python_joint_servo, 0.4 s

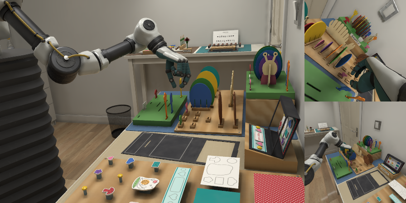R joints 16 35 85 -5 -87 50, 438 -563 116, -16 -14 -98, 50 -86 4, 13, tips 15 33 124, 23 60 126, 6 60 125, -10 41 66, -21 39 59. Torso joints 456. Base. Camera -284 -1228 383, 63 71 -31, 73 -68 -9
arm.servo_j([0.275, 0.603, 1.483, -0.083, -1.522, 0.872])
arm.gripper.move(0.013)
arm.move_thumb(0.015, 0.033, 0.124)
arm.move_index(0.023, 0.060, 0.126)
arm.move_middle(0.006, 0.060, 0.125)
arm.move_ring(-0.010, 0.041, 0.066)
arm.move_little(-0.021, 0.039, 0.059)
torso.move(0.456)
base.move(0.000, 0.000, 0.000)

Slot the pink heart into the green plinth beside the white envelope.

arm.servo_j([0.330, 0.570, 1.262, -0.122, -1.348, 0.880])
arm.move_thumb(0.014, 0.032, 0.124)
arm.move_little(-0.021, 0.039, 0.060)
